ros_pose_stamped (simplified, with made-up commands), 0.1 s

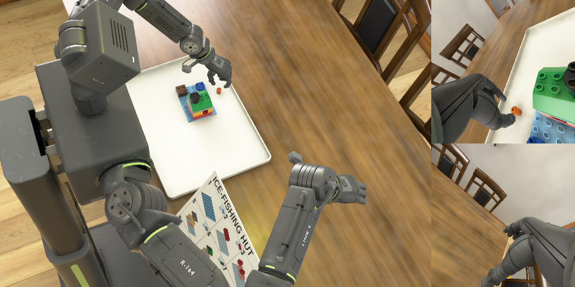R 490 -296 1196, 0 0 -100, 100 0 0, 81, tips 13 -10 103, 18 89 104, 3 90 105, -11 90 102, -24 88 86. L 472 310 811, 0 0 -100, -80 60 0, 16, tips 13 -19 104, 13 -59 105, 5 -36 63, -9 -34 55, -18 -32 50. Base. Camera 21 -676 2377, 20 44 -88, 93 -36 3
right_pose: {position: {x: 0.4899, y: -0.2962, z: 1.1960}, orientation: {x: -0.707, y: -0.707, z: 0.001, w: 0.001}}
right_gripper: {position: 0.0806}
right_thumb: {thumb_x: 0.0126, thumb_y: -0.0104, thumb_z: 0.1033}
right_index: {index_x: 0.0177, index_y: 0.0890, index_z: 0.1043}
right_middle: {middle_x: 0.0033, middle_y: 0.0896, middle_z: 0.1053}
right_ring: {ring_x: -0.0105, ring_y: 0.0899, ring_z: 0.1022}
right_little: {little_x: -0.0237, little_y: 0.0878, little_z: 0.0858}
left_pose: {position: {x: 0.4715, y: 0.3100, z: 0.8114}, orientation: {x: -0.450, y: 0.893, z: 0.000, w: 0.002}}
left_gripper: {position: 0.0156}
left_thumb: {thumb_x: 0.0127, thumb_y: -0.0194, thumb_z: 0.1044}
left_index: {index_x: 0.0129, index_y: -0.0589, index_z: 0.1050}
left_middle: {middle_x: 0.0054, middle_y: -0.0364, middle_z: 0.0627}
left_ring: {ring_x: -0.0087, ring_y: -0.0338, ring_z: 0.0554}
left_little: {little_x: -0.0176, little_y: -0.0325, little_z: 0.0501}
base: {forward: 0.0000, left: 0.0000, turn_left: 0.000}

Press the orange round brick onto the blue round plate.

right_pose: {position: {x: 0.4896, y: -0.2962, z: 1.1960}, orientation: {x: -0.707, y: -0.707, z: 0.000, w: 0.001}}
left_pose: {position: {x: 0.4714, y: 0.3091, z: 0.7945}, orientation: {x: -0.450, y: 0.893, z: -0.001, w: -0.002}}
left_gripper: {position: 0.0159}
left_thumb: {thumb_x: 0.0128, thumb_y: -0.0189, thumb_z: 0.1042}
left_index: {index_x: 0.0128, index_y: -0.0590, index_z: 0.1050}
left_middle: {middle_x: 0.0053, middle_y: -0.0364, middle_z: 0.0627}
left_ring: {ring_x: -0.0089, ring_y: -0.0339, ring_z: 0.0552}
left_little: {little_x: -0.0173, little_y: -0.0325, little_z: 0.0501}
base: {forward: -0.0002, left: -0.0001, turn_left: 0.000}
